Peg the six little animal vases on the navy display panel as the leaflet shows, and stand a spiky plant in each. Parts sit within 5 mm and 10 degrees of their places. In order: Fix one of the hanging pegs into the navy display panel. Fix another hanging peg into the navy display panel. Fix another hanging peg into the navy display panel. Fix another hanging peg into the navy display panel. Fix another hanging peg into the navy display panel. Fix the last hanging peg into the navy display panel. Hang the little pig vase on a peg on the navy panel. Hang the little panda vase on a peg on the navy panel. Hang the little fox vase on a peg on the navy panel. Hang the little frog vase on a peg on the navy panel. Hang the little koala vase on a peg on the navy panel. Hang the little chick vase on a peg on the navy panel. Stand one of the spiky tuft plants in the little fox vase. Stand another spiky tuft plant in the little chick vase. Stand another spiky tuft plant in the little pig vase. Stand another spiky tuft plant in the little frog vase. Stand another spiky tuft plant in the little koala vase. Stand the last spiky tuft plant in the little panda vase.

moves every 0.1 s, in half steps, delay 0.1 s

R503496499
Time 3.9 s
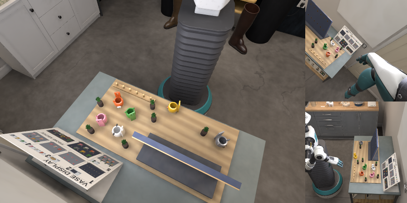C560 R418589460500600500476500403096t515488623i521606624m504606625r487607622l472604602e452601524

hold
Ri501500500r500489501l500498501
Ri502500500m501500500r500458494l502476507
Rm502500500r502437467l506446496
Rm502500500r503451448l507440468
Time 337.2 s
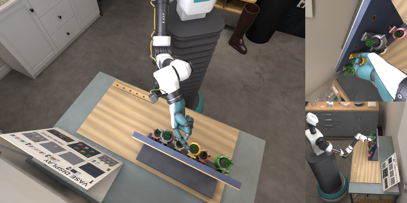C560 R535648307577503437469589467000t532578594i530611621m505540564r490537559l478538555e508665416

R469506589498498504500
R457518590499498506500
R450528587501498507500
R444538580504500511500
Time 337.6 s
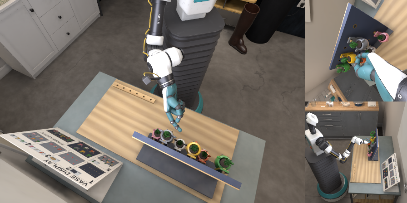C560 R528649324577506437466588467000t532578594i529610621m505540564r490537559l478538555e496673428

R442546570505498513500
R441554552507496514500
R441564533509496515500
R443568509509496513500
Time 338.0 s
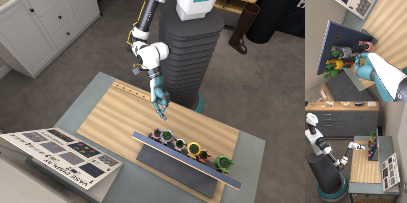C560 R514661340577516438458586470000t532578594i529610621m505540564r490537559l478538555e468670447

R446568489508496512500
R456560476507496510500
R467550472506496507500
R484536473505496504500
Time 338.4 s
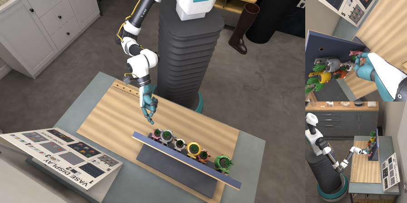C560 R504674338577524441453584473000t532578594i529610621m505540564r490537559l478538555e462667449

R499524478503498503500
R506510487
R504500495502500501500
R502496501
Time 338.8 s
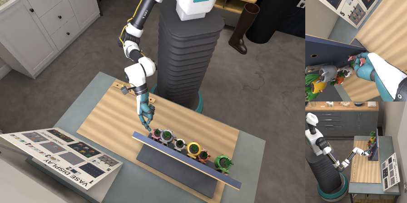C560 R502681333578528444452584474000t532578594i529610621m505540564r490537559l478538555e466668445

hold
R504498502
R514502493499500502500
R524508485
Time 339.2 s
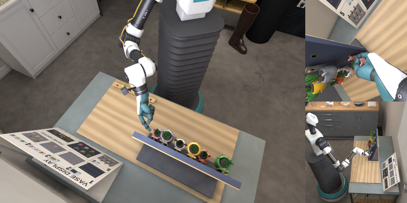C560 R502681333578528444452584475000t532578594i529610621m505540564r490537559l478538555e466668445

R526508481
R523506484
R518502490
R511500496
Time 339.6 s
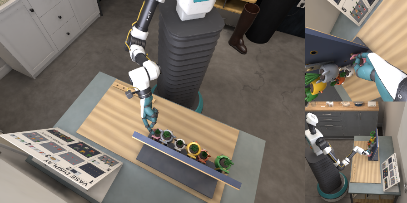C560 R507683330578528444451583474000t532578594i529610621m505540564r490537559l478538555e474672441

R505498498
R502498496
R500498496
hold
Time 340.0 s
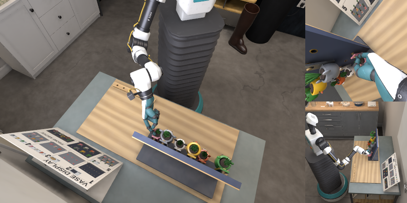C560 R508683329578528444451583475000t532578594i528609621m505540564r490537559l478538555e477672440

R502498495
R501498494
Ri502501500
R501498494i503502499
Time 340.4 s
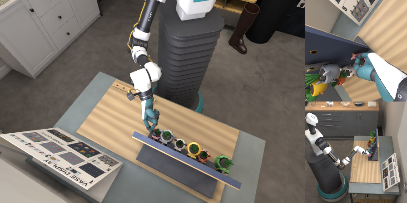C560 R507683328577529444451583475000t532578594i527608622m505540564r490537559l478538555e477672440

R501498492i504502499
Ri504502499
R502500495
R502500496
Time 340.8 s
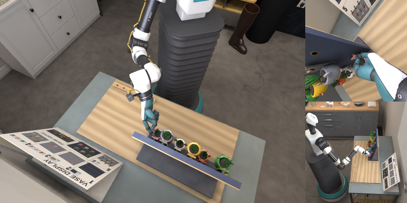C560 R507683327578529444451583475000t532578594i528609621m505540564r490537559l478538555e477672439

hold
R502498496
Ri503503499
hold
hold
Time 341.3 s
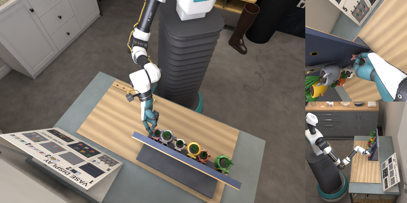C560 R507683327578529444451583475000t532578594i528609622m505540564r490537559l478538555e477672439

R504498500
hold
R504498500i503503499
Ri503503499
hold
R503498499
Ri502503498
R501496503
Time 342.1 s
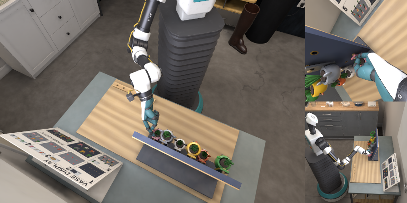C560 R507683328578529444451583475000t532578594i529610622m505540564r490537559l478538555e477672439

R501496507
R503496508
R506496507i501501500
R508496506i499499501
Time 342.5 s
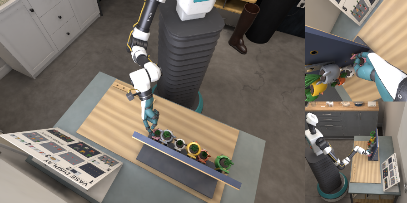C560 R507683329578528444451583475000t532578594i531612620m505540564r490537559l478538555e476672440

R510498502i498497501
R509498500
R507496499
hold
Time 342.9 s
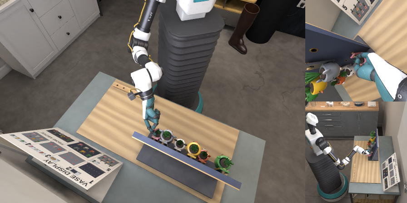C560 R509683329578528444451583474000t532578594i529610621m505540564r490537559l478538555e478673440

R504498500
hold
hold
hold
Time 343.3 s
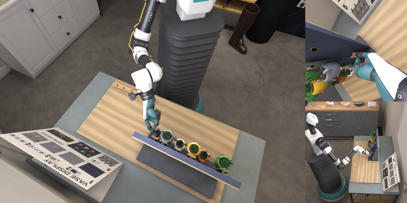C560 R509683328578528444451583474000t532578594i529610621m505540564r490537559l478538555e478673440

hold
R500498500
R499498497
Ri500499501
R501496498
R501498498
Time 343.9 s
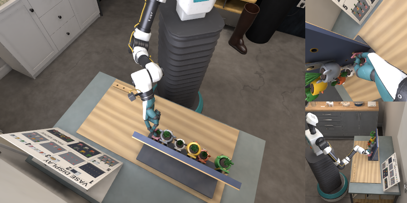C560 R509683328578528444451584475000t532578594i528609622m505540564r490537559l478538555e478673440

R499498497i501501500
Ri501502499
R500498496i502503499
hold
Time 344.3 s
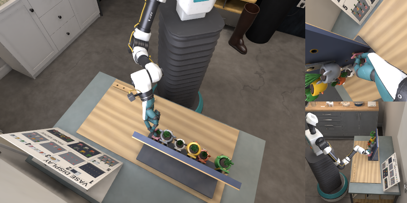C560 R508683328578528444451584475000t532578594i527607622m505540564r490537559l478538555e478672439

R502498501500500500500i503504498
hold
R503498499i504505498
hold
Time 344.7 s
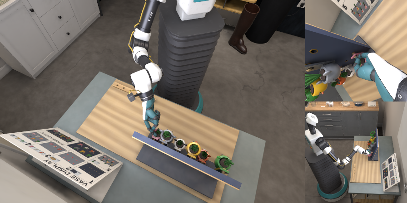C560 R508683328578528444452584475000t532578594i528607622m505540564r490537559l478538555e478672439

hold
Ri504506498
hold
R501496498497500501500i503506497
R499496497
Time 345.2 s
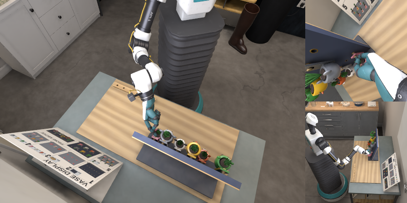C560 R509683328578528444452584475000t532578594i528608622m505540564r490537559l478538555e478673439

Ri503506497
Ri502503498
R500496500i502503499
Ri502502499
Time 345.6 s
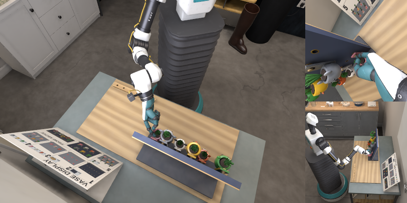C560 R508683328578528444451584474000t532578594i530612620m505540564r490537559l478538555e478672439

R499496497
hold
R499496497i502502500
R499496497i502502500
